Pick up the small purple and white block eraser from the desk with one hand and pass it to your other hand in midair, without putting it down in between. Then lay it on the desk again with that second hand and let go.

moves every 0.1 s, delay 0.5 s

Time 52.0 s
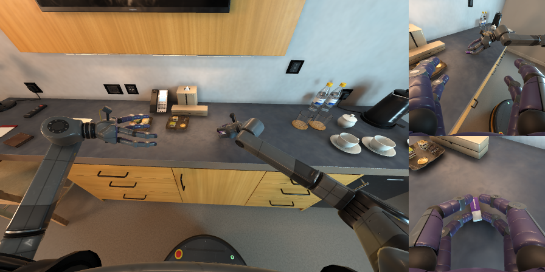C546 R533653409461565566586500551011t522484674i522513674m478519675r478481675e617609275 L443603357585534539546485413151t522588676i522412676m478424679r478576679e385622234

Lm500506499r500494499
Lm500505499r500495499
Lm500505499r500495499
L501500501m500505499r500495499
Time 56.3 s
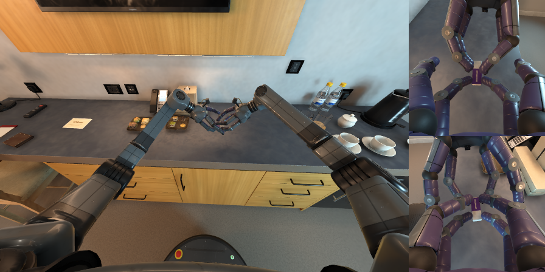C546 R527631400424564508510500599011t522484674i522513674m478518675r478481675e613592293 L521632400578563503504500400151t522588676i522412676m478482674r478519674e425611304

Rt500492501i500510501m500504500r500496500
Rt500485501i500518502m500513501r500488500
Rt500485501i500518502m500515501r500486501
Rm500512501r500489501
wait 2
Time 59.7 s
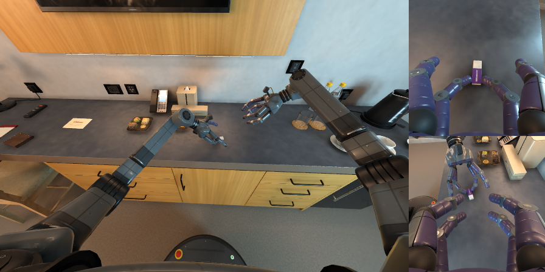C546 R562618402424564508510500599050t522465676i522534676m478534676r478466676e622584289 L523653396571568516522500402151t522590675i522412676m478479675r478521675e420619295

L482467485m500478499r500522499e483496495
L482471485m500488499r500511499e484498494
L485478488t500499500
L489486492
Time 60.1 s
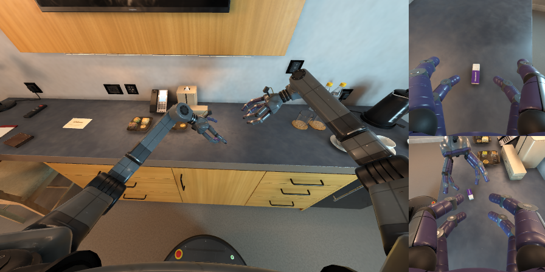C546 R562618402424564507510500599050t522465676i522534676m478534676r478466676e622584289 L521642394571568517522501403151t522592675i522412676m478444677r478557677e418618295

L495493496
L499498498
hold
hold
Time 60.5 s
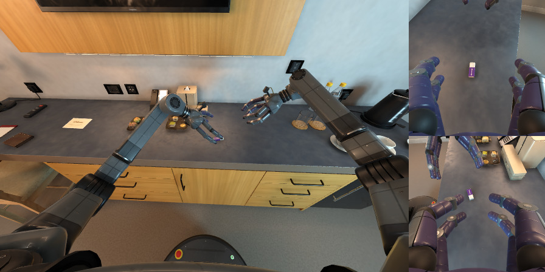C546 R562618402424564507510500599050t522465676i522534676m478534676r478466676e622584289 L513628388571568517522501403151t522589675i522412676m478413676r478587676e410615294

hold
hold
hold
hold
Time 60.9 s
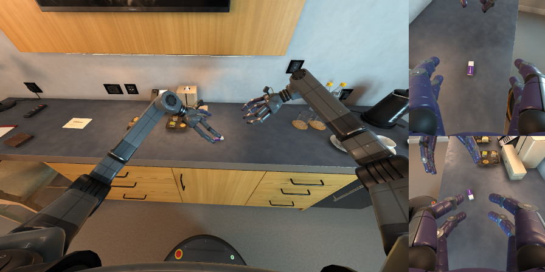C546 R562618402424564507510500599050t522465676i522534676m478534676r478466676e622584289 L511625386572568516522500402151t522588676i522412676m478412676r478587676e407615293

hold
hold
hold
hold
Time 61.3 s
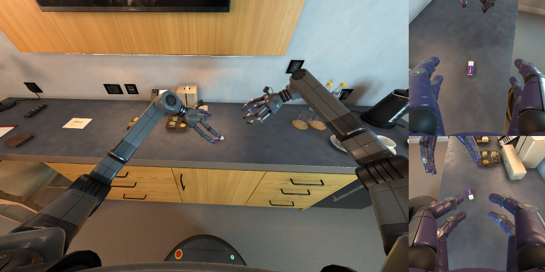C546 R562618402424564508510500599050t522465676i522534676m478534676r478466676e622584289 L511625386572568516522500402151t522588676i522412676m478412676r478587676e407615293

hold
hold
hold
hold
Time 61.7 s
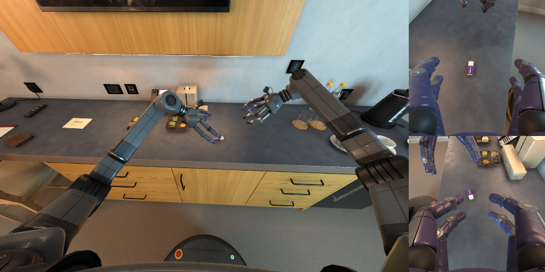C546 R562618402424564508510500599050t522465676i522534676m478534676r478466676e622584289 L511625386572568516522500402151t522588676i522412676m478412676r478587676e407615293

done
